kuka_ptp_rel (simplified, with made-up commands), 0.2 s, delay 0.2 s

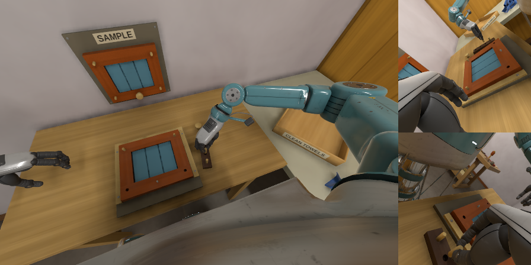R joints 66 50 -81 108 104 -60 -64, 356 -131 922, -2 6 -100, -34 94 6, 0, tips 15 36 124, 17 55 125, 7 44 71. L joints 39 84 -48 107 123 -53 -66, 393 339 989, 5 -14 -99, -35 92 -14, 66, tips 15 -6 125, 21 -87 125, 4 -87 125. Torso joints 357. Base. Camera 119 -24 1402, 54 -19 -82, -33 -94 0

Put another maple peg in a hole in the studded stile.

R: PTP_REL {A1 1.87, A2 -5.77, A3 -2.44, A4 1.75, A5 -5.68, A6 3.94, A7 11.56}
R: SET_middle({middle_x 0.0, middle_y 0.0, middle_z -1.8})
L: PTP_REL {A1 -0.05, A2 -0.04, A3 -0.05, A4 0.03, A5 -0.08, A6 0.09, A7 0.02}
L: GRIP(65.3)
